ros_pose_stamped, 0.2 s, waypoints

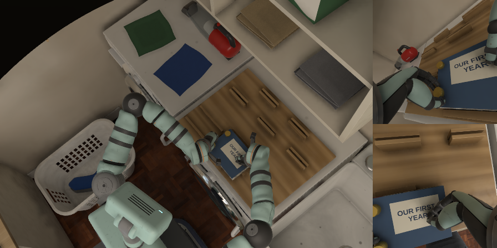R 553 64 911, -41 66 -62, 33 -53 -78, 0, tips 12 32 103, 18 40 105, 4 36 103. L 512 180 912, 0 0 -100, -83 -56 0, 24, tips 13 -21 104, 20 -58 105, 5 -58 105. Base. Camera 277 -300 2485, 12 37 -92, 79 -60 -13
right_pose: {position: {x: 0.5533, y: 0.0635, z: 0.9110}, orientation: {x: -0.866, y: -0.248, z: 0.120, w: 0.418}}
right_gripper: {position: 0.0000}
right_thumb: {thumb_x: 0.0123, thumb_y: 0.0318, thumb_z: 0.1032}
right_index: {index_x: 0.0178, index_y: 0.0402, index_z: 0.1049}
right_middle: {middle_x: 0.0038, middle_y: 0.0364, middle_z: 0.1030}
left_pose: {position: {x: 0.5119, y: 0.1797, z: 0.9123}, orientation: {x: 0.882, y: -0.471, z: 0.000, w: 0.002}}
left_gripper: {position: 0.0239}
left_thumb: {thumb_x: 0.0127, thumb_y: -0.0213, thumb_z: 0.1043}
left_index: {index_x: 0.0197, index_y: -0.0577, index_z: 0.1051}
left_middle: {middle_x: 0.0052, middle_y: -0.0578, middle_z: 0.1047}
base: {forward: 0.0000, left: 0.0000, turn_left: 0.000}

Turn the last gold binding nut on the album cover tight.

right_pose: {position: {x: 0.5537, y: 0.0632, z: 0.9079}, orientation: {x: -0.864, y: -0.248, z: 0.120, w: 0.422}}
right_thumb: {thumb_x: 0.0121, thumb_y: 0.0343, thumb_z: 0.1022}
right_index: {index_x: 0.0175, index_y: 0.0386, index_z: 0.1046}
right_middle: {middle_x: 0.0028, middle_y: 0.0410, middle_z: 0.1046}
left_pose: {position: {x: 0.5124, y: 0.1796, z: 0.9125}, orientation: {x: 0.900, y: -0.436, z: -0.003, w: -0.001}}
left_gripper: {position: 0.0218}
left_thumb: {thumb_x: 0.0127, thumb_y: -0.0223, thumb_z: 0.1043}
left_index: {index_x: 0.0198, index_y: -0.0587, index_z: 0.1051}
left_middle: {middle_x: 0.0052, middle_y: -0.0578, middle_z: 0.1057}
